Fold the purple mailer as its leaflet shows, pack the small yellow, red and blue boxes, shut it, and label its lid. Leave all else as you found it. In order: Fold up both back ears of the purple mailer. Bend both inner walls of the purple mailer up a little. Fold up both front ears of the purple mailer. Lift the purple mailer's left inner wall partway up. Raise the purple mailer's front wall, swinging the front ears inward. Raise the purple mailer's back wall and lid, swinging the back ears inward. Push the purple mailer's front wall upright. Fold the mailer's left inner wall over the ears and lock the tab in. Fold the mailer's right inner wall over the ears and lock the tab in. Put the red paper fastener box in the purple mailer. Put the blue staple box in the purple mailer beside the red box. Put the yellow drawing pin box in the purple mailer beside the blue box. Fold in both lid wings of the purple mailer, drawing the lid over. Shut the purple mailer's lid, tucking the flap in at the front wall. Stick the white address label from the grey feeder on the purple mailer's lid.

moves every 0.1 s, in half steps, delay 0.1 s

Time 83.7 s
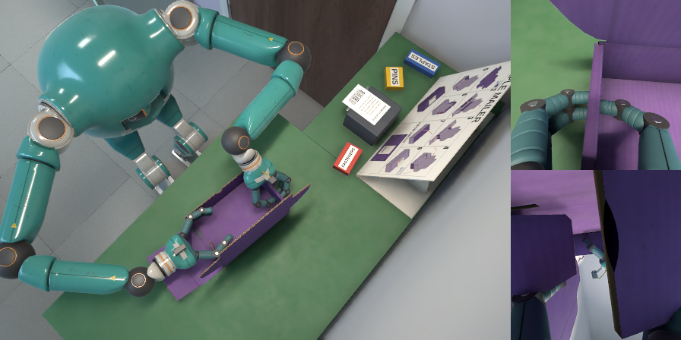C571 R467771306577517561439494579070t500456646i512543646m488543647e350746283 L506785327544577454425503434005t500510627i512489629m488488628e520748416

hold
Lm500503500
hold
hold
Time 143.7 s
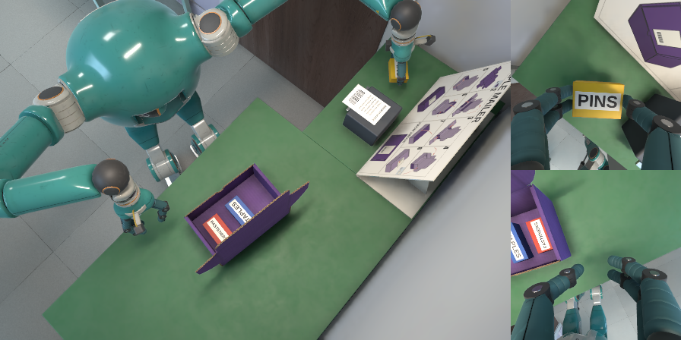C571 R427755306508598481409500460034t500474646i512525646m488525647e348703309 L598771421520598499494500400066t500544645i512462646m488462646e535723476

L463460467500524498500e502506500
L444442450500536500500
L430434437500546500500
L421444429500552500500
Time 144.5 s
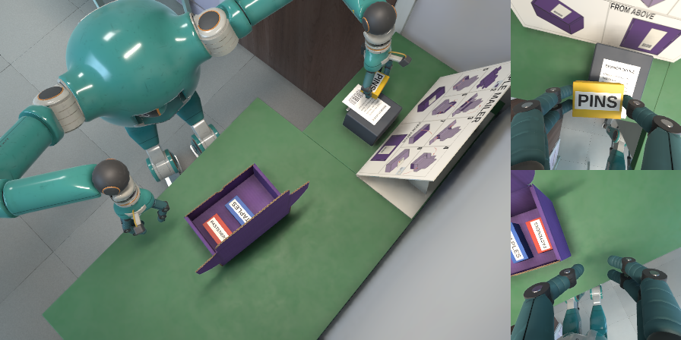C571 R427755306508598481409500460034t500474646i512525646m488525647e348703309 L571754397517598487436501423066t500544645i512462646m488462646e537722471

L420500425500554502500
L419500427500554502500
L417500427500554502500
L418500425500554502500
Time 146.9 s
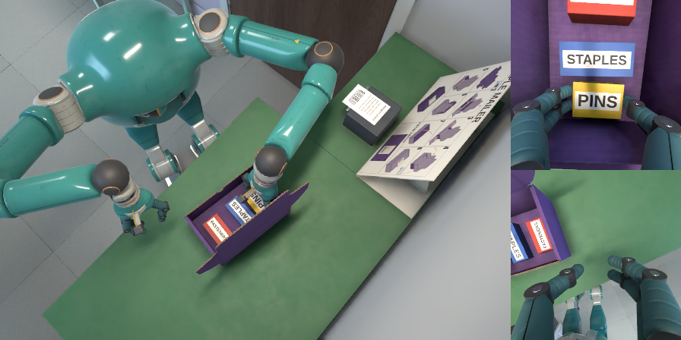C571 R427755306508598481409500460034t500474646i512525646m488525647e348703309 L492782327484598487439500579066t500544645i512462646m488462646e537726400

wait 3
Lt500495500i500503500m500503500
Lt500498500i500501500m500501500
Lt500501500i500499500m500499500
Lt500502500i500498500m500498500
Lt500504500i500497500m500497500
Li500496500m500496500
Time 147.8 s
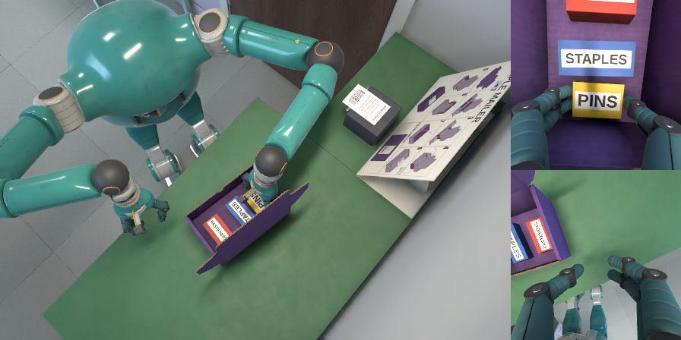C571 R427755306508598481409500460034t500474646i512525646m488525647e348703309 L492783327484598487439500579070t500546645i512460646m488460646e538726400

Li500495500m500495500
Lt500499500
L500496500
L500480500
L500458500i500498500m500499500
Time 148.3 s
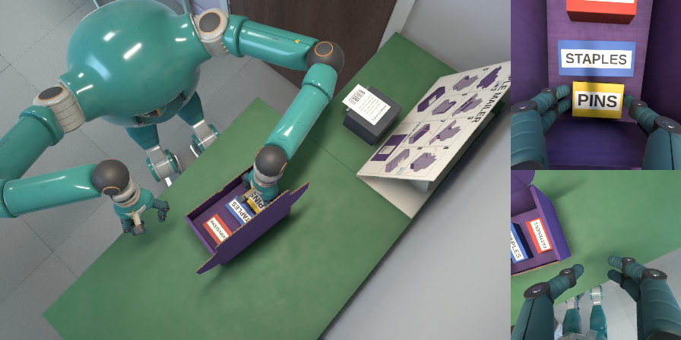C571 R427755306508598481409500460034t500474646i512525646m488525647e348703309 L492782327484598487439500579075t500547645i512455646m488455646e537725401

L500434500m500499500
L500418500t500501500i500498500m500498500e491462505
L497410504e487458502
L494416511e489462504
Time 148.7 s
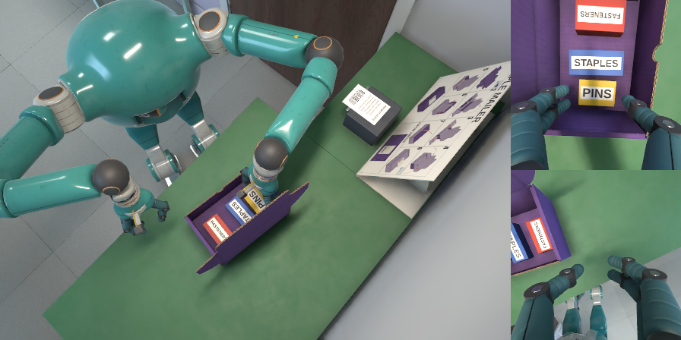C571 R427754306508598481409500460034t500474646i512525646m488525647e348703309 L492766327484598487439500579076t500547645i512454646m488454646e535718401

L479442537t500501500i500499500
L467468559
L468486557
L477492541
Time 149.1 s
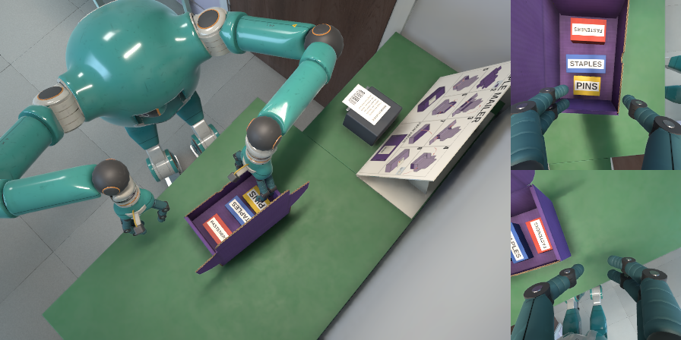C571 R427755306508598481409500460034t500474646i512525646m488525647e348703309 L487755336484598487439501579078t500548645i512453646m488453646e536713406

L488496520
hold
L500500500
hold
B499499501
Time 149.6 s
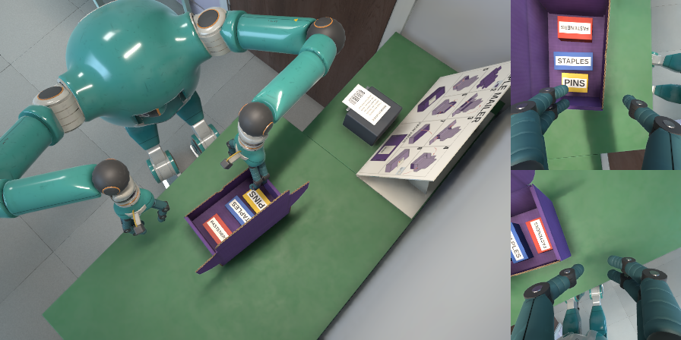C571 R427755306508598481409500460034t500474646i512525646m488525647e348703309 L485755340484598487439500579078t500548645i512453646m488453646e537713407

B495495510
B489487525
B483479538
B480476544
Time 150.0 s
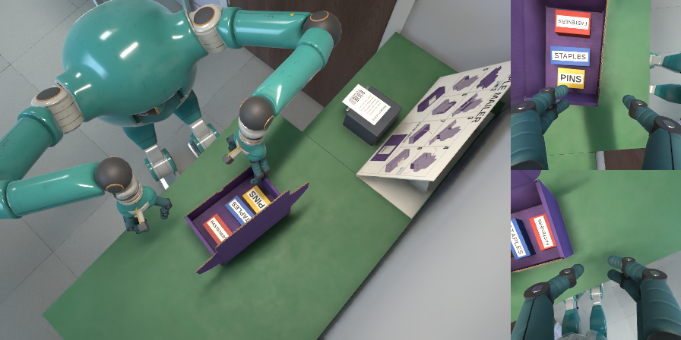C571 R429755308509598482411500455034t500474646i512525646m488525647e349703308 L485755345484598487435500576078t500548645i512453646m488453646e534713413

B482479539
B489486525
hold
hold
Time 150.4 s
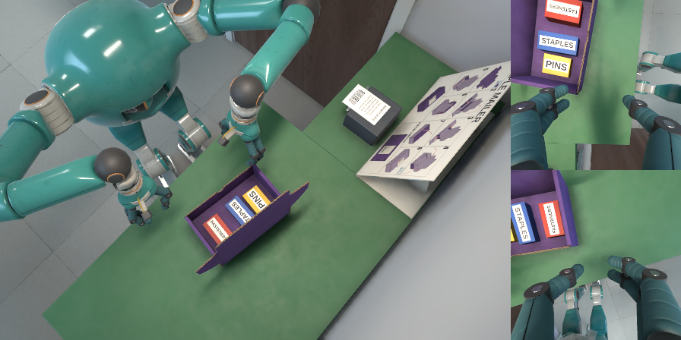C571 R429754313511598483415500447034t500474646i512525646m488525647e351703304 L482754355486598485428500569078t500548645i512453646m488453646e524713429

hold
hold
hold
hold
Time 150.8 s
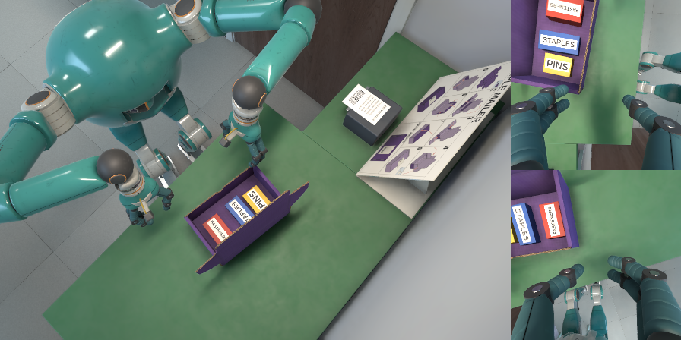C571 R430755313511598483415500447034t500474646i512525646m488525647e352703304 L483755354486598485428500569078t500548645i512453646m488453646e524713429

hold
hold
R503496496502506500500 L503496496502488500500i500501500
R508490491506514501500 L507490493504474499500t500499500m500501500
R510486488508520499500 L514486492506462499500t500495500i500504500m500504500
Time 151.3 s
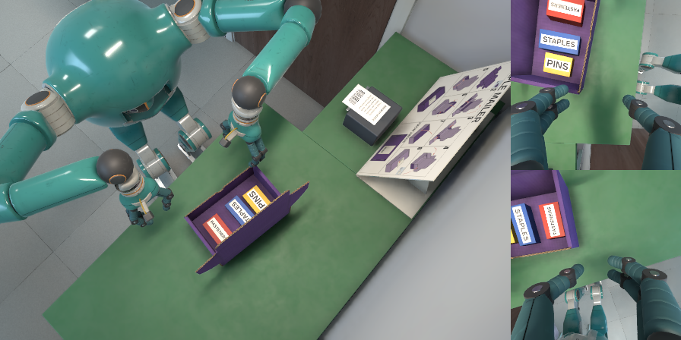C571 R430754313510598483414500448034t500474646i512525646m488525647e352703304 L483754354486598485426500567078t500548645i512453646m488453646e524713428

R513484486510524500500 L516484493510454500500t500497500i500503500m500503500
R513482486511526498500 L516484491510450502500t500497500
R515482484511528498500 L516484489509448506500t500498500i500503500m500502500
R513482484511526496500 L518484491507448507500t500497500m500503500e492484499
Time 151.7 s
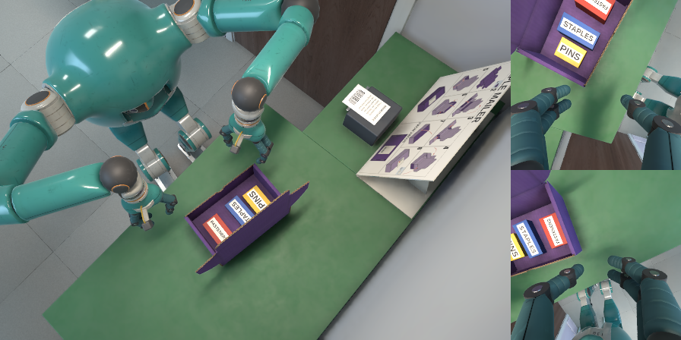C571 R433750309509599489406505467034t500474646i512525646m488525647e355702304 L487751352491599488406495534072t500545645i512456646m488456646e522710425

R513484484511526496500 L518484491507450507500i500503500m500503500
R513482484511526496500 L516482491507450509500t500497500m500503500
R513482484511526494500 L516484491507450509500t500497500i500503500m500503500
R513482484509526493500 L518484491507450509500t500497500
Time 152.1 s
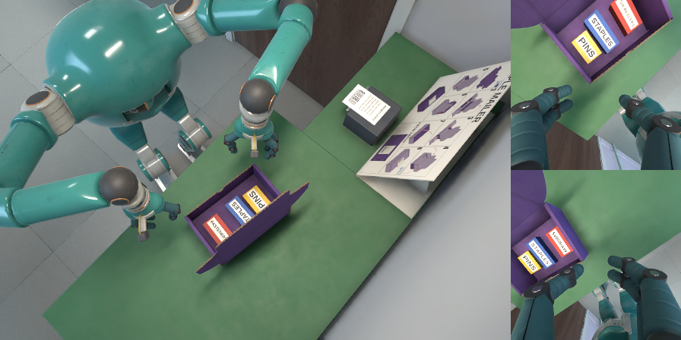C571 R436746306510599496401509487034t500474646i512525646m488525647e357702304 L490747350489599489401488495066t500542645i512459646m488459646e520707425

R513482484509526493500 L518484491506450511500t500497500i500503500m500503500
R515482486509526493500e505490505 L518484491506450511500t500497500
R513482486509528493500 L518484491506450511500t500495500i500504500m500504500
R513482486509526495500 L516484491504450511500t500499500i500501500m500501500e493484503
